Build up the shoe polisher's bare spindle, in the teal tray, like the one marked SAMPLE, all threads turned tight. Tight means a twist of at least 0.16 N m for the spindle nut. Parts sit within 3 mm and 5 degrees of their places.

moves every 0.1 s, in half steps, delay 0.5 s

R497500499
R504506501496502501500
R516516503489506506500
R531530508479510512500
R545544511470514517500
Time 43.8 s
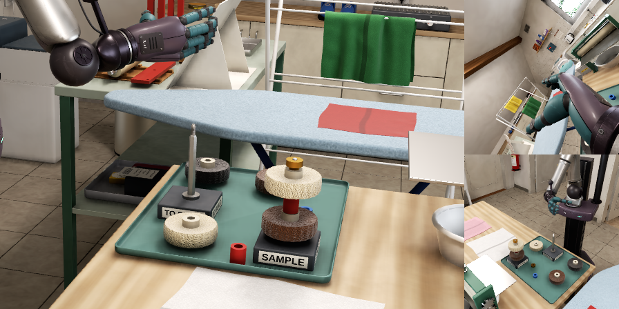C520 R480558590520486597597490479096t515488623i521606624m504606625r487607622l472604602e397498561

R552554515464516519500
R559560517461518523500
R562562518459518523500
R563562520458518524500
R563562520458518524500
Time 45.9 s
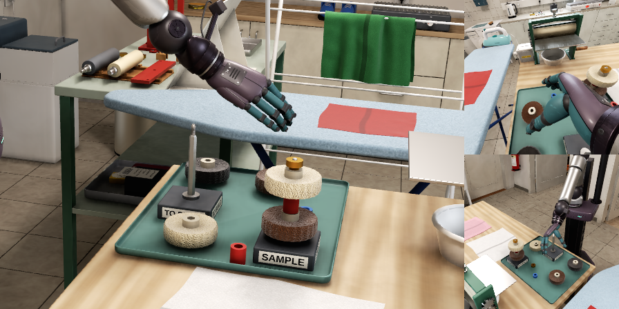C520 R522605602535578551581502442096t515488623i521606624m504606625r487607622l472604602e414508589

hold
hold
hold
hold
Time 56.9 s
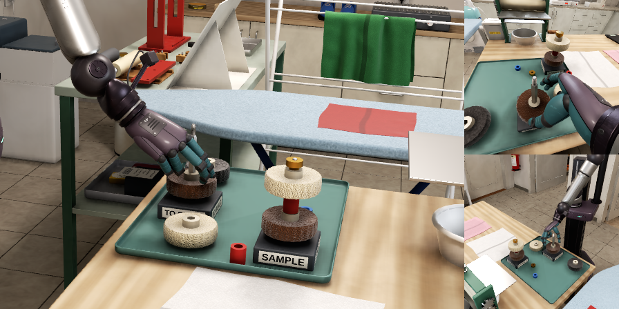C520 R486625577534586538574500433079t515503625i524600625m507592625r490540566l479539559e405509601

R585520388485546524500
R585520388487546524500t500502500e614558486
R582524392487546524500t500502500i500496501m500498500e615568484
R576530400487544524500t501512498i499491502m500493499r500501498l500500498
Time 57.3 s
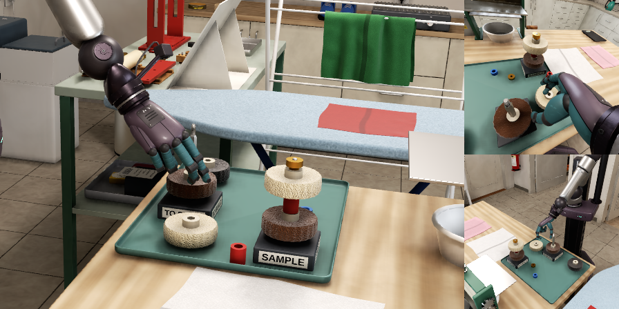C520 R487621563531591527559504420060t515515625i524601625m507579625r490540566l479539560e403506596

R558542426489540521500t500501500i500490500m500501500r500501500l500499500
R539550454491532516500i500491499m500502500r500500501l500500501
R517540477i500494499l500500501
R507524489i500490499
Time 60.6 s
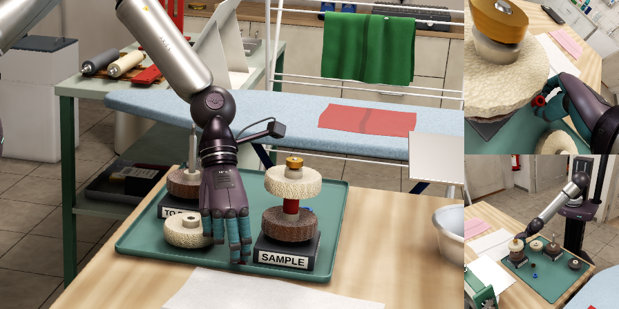C520 R510642531511599501511499401021t515528624i524563626m507563625r490540566l479539560e443534596

R497474499500498500500t501511498m500497499r500500497
R496448501i499493497m500496498r500500497l501500497
R493412511500492500500t502510497r500500497
R486390526500490500500r500500497l501501498
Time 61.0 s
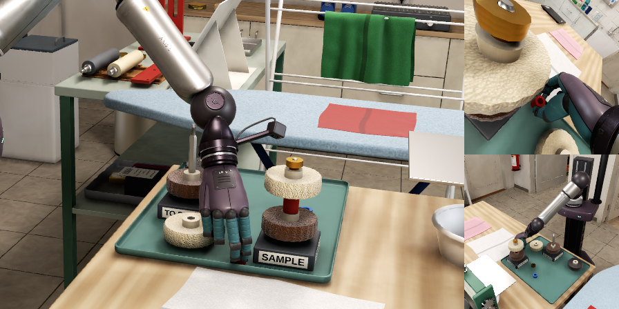C520 R510643531511599501511500401020t515527624i524562626m507561625r490540566l479539560e443534596

R477382549500486500500t502511497r500500497l500500498
R468386569500484500500l500500498
R458400590500482500500t502512497i498492498r500501497l500500498
R452412602500482500500t502514497m500496499l500501498e392434514
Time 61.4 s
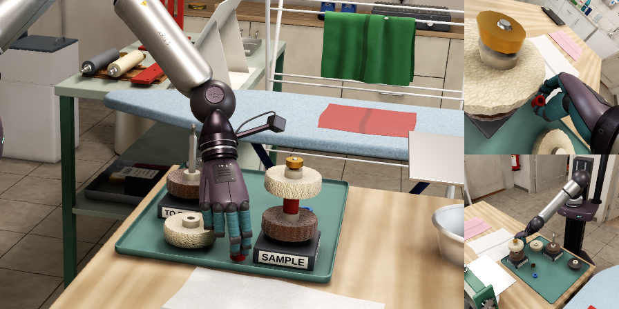C520 R510638531511599501512499401018t514529624i524562626m506561625r490540562l479539556e441532596

R448422610503482501500t502514496i498491497
R447426613503482501500m500495498r499501499l500501499
R445428613501484502500l500501499
R445430613500484500500
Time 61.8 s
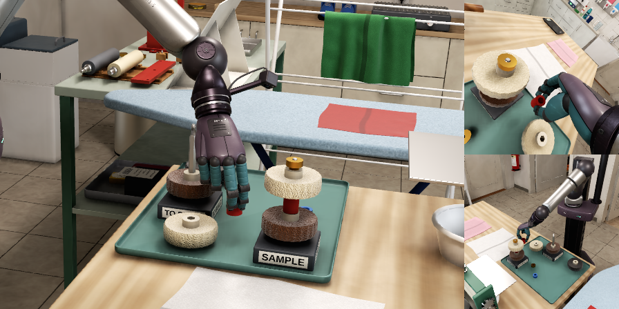C520 R506619541511599502520499402018t515529624i524562625m506561624r491540558l479539553e425518598

R446430615500484500500r500501499l500501500
R450436608500484500500
R458456590501486502500
R468480565501488502500
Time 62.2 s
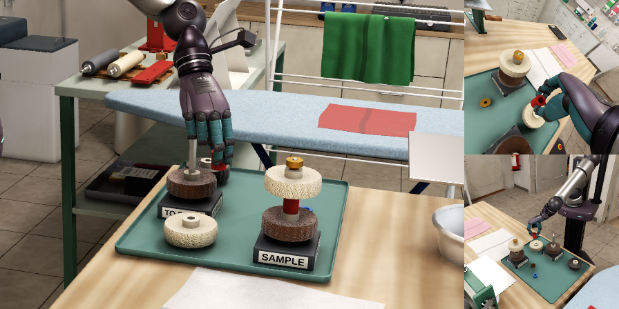C520 R498607558511599503530500404017t515529624i524562625m506561625r490542557l479541551e408509599

R480496539
hold
hold
hold
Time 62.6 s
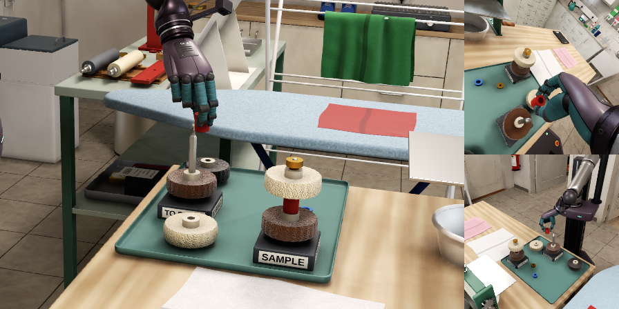C520 R492598574511599504537499407017t515529624i524562625m506561625r490542556l478542551e397505597

hold
hold
hold
R497508499497500499500
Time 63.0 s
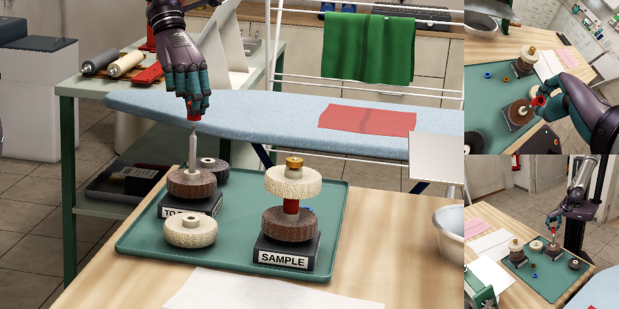C520 R488597581510599504540500409017t515529624i524562625m506561625r490542556l478542551e392503596

R498520501496500499500
R499532503
R498540501497500499500
R497544499
R499548496
R499556496
R499564498
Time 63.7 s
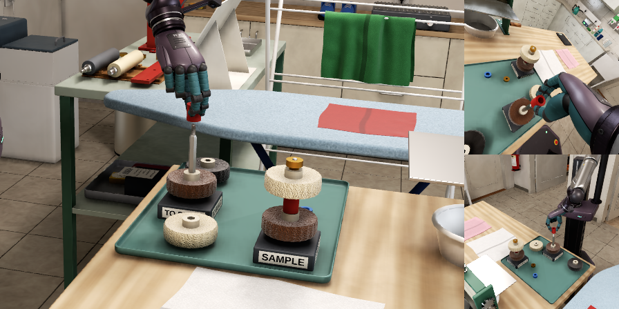C520 R488599581510599503541499409017t515529624i524562625m506561625r490542556l478542551e393504598

R497574499
R497576499
R499568498t502512497i499492498m500497499r500501500
R499556498t502510497i499493498m500498499
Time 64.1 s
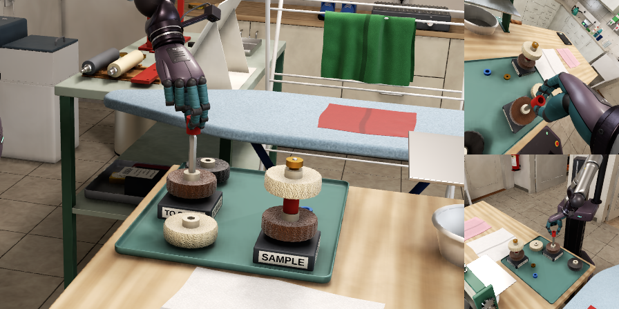C520 R488605581511599502541498409017t515529624i524562625m506561625r490542556l478542551e395506601

R499536498500500500500m500498500
Rt502510498
hold
hold
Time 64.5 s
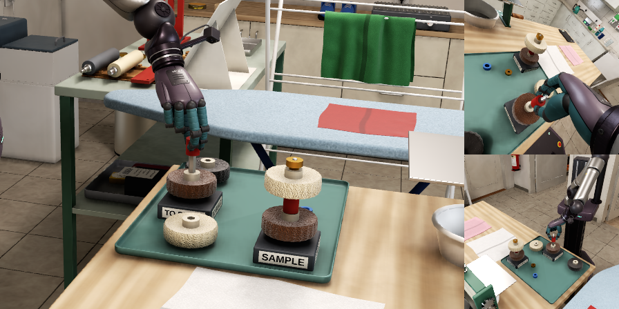C520 R488617581511599502541498409017t515529624i524562625m506561625r490542556l478542551e401512609

Rt502512497i499492498m500497499
Rt503513496i499491497
Rt502510497i499493498
Rt501503499i499498499m500499499
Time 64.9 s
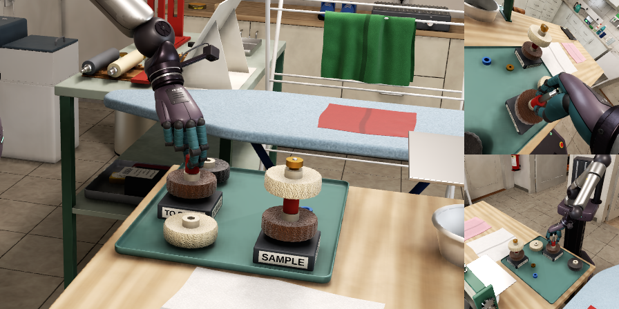C520 R489623581510599502541498409018t515529624i524562625m506561625r490543556l478542551e403514611

R499498498t500499500i499501500m500501500
R497496499t500497500i500504500m500504500
R497492499t500495500i500505500m500506500
R497474497t500484500i500517500m500520500r500498503l501498502
R497454491501500497500t500475500i500526500m500526501r500499503l501497503
R494444472505500490500t501469500i500533500m500531501r500498506l500498506
R490448448508500482500t501476499m500526500r500499505
R487478417514502474500t500486498r500500504l500500503
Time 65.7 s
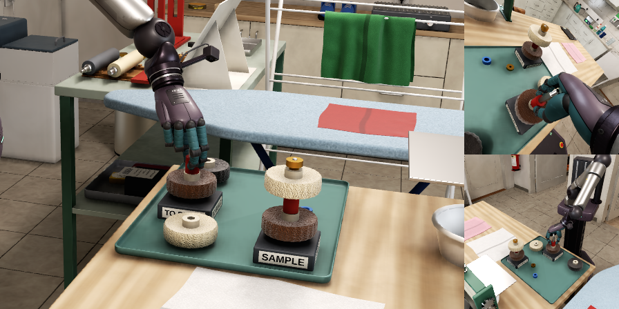C520 R489622581510599502541498409023t515526624i524565625m506563625r490543556l478542551e403514611

R483510395516502469500i500504499r500500502l501500502
R482538379517502466500i500504499r500500502
R482552375517502464500l500500502
R482558381517502466500r500500502l500500501
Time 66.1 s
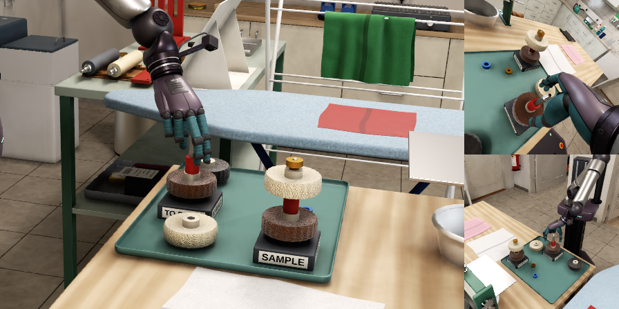C520 R488615578514599504541498409093t515492624i524602626m506600626r490541562l478539557e398510607

R487560394516502467500
R494560424513500472500
R500558453511500477500e592584548
R501542478507500485500
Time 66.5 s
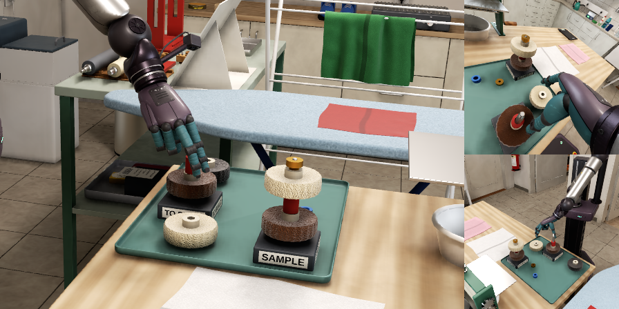C520 R487617564528595511540499408096t515488623i524605625m506607626r490541565l479539559e398509605

R501524491
hold
hold
hold
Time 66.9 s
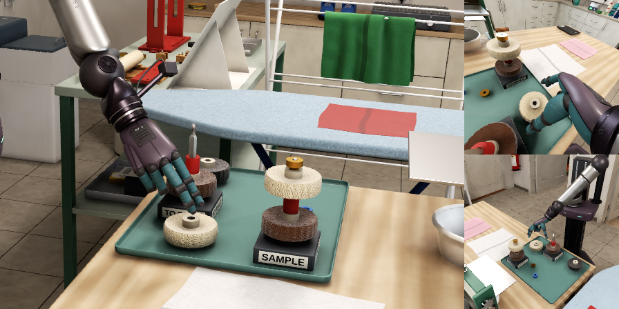C520 R486628549545587519539500408096t515487623i524604625m506607626r490541566l479539560e414520612

hold
hold
R503514501
R505530502
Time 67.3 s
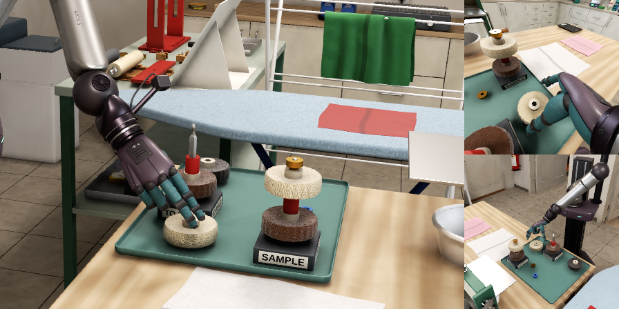C520 R487631548548585520539500408096t515487623i524604625m506607626r490541566l479539560e418525615

R510544503
R510546503
R509544501
R507540502
R504528501
hold
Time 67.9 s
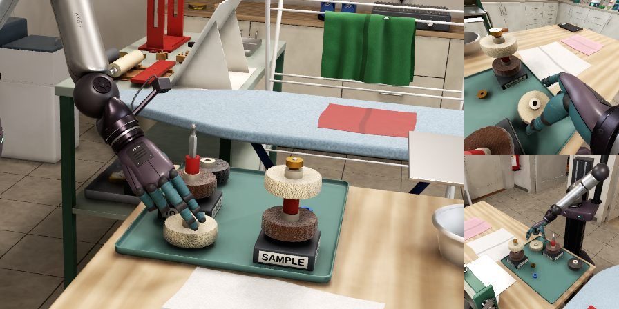C520 R487633548548585520539500408096t515487623i524604625m506607626r490541566l479539560e420527616

hold
Rt500505502i500495501m500495500
Ri500495501
Ri500497500m500496500
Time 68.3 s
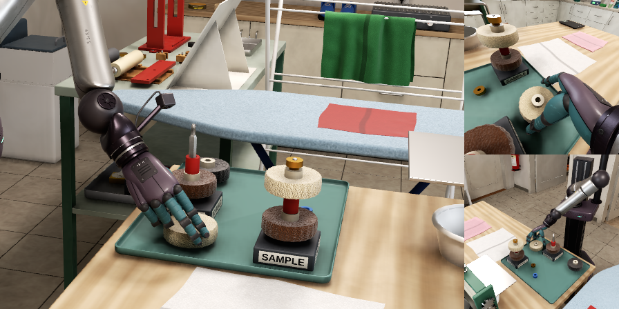C520 R489640549548585520539500408096t515487623i524604625m506607626r490541566l479539560e425535619

Ri500505499m500495500
Ri500506498
Rm500495500
R499500498m500495500
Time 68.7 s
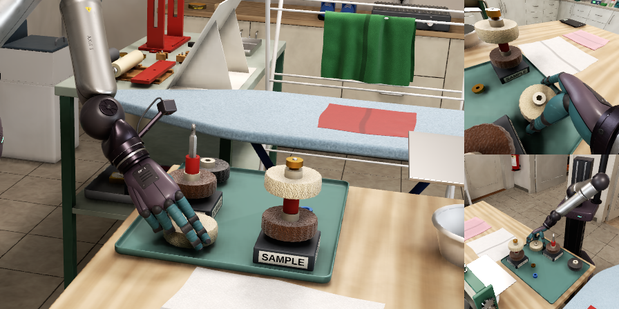C520 R489642549548585520539500408096t515490624i524600626m506604625r490541566l479539560e426537620

Rm500495500
Rm500495500
Rt500507502i500501500m500498500r500500499
Rt500518503i500496501m500494500r500500497l500501498
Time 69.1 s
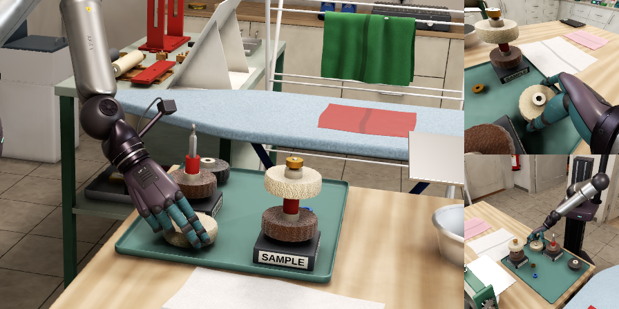C520 R489642549548585520539500408093t515491624i524600626m506598625r490541566l479539560e426537620

Rt500529503i499491502m500489499l501500497
R497496499t500528502i499489502m500486499r500500497l501501497
R497474499t500524502i499488502m500484499r500500497l501501498
R497446499500498500500m500483499r500500497l500500498e464442477
R499408498500492500500r500500497l500500498e439400450
